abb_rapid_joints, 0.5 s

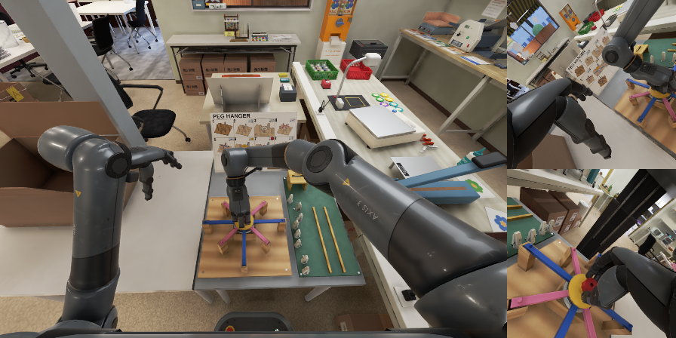R joints 83 5 -125 39 -32 87 26, 455 33 125, -5 -1 -100, -99 -12 5, 26, tips 16 25 124, 25 66 125, 6 68 125, -13 40 67. L joints 6 20 3 140 31 -106 2, 459 254 342, -1 1 -100, -94 34 1, 96, tips 17 13 122, 29 -106 123, 6 -107 125, -18 -107 121. Torso joints 750. Base. Head 0 49. Camera 128 0 759, 66 0 -75, 0 -100 0
T_ROB_R: MoveAbsJ [82.9,4.8,-125.1,38.7,-31.9,87.1,26.1], vmax, fine, tool0;
T_ROB_R: g_MoveTo 25.6;
T_ROB_R: Set_thumb [16.3,24.8,123.5];
T_ROB_R: Set_index [25.2,66.1,124.6];
T_ROB_R: Set_middle [5.6,67.7,124.8];
T_ROB_R: Set_ring [-13.1,40.3,66.6];
T_ROB_L: MoveAbsJ [5.6,19.7,3.4,140.0,30.5,-106.0,2.1], vmax, fine, tool0;
T_ROB_L: g_MoveTo 96.0;
T_ROB_L: Set_thumb [16.9,12.6,122.0];
T_ROB_L: Set_index [29.1,-106.0,123.5];
T_ROB_L: Set_middle [5.6,-106.9,124.6];
T_ROB_L: Set_ring [-18.0,-107.0,121.0];
Set_torso [749.8];
Set_base [0.0,0.0,0.0];
Set_head [-0.1,48.6];

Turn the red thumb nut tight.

T_ROB_R: MoveAbsJ [80.4,32.2,-118.1,75.1,-20.3,41.9,68.6], vmax, fine, tool0;
T_ROB_R: g_MoveTo 8.7;
T_ROB_R: Set_thumb [18.5,38.1,121.0];
T_ROB_R: Set_index [25.2,59.8,123.1];
T_ROB_R: Set_middle [5.6,60.5,123.0];
T_ROB_R: Set_ring [-13.2,40.4,61.2];
T_ROB_L: MoveAbsJ [5.6,19.7,3.5,140.0,30.6,-106.0,2.1], vmax, fine, tool0;
